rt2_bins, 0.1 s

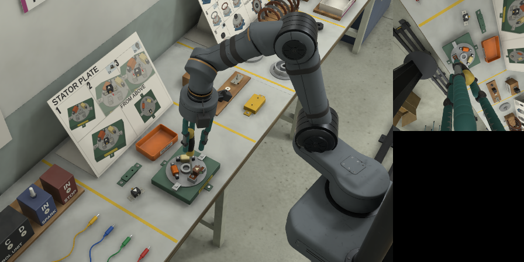R 500 135 211, 8 4 -100, 91 40 9, 37. Base. Camera -126 826 1274, 45 -51 -73, -74 -67 1

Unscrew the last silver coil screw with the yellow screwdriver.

0 128 128 128 128 128 86 212 128 128 128
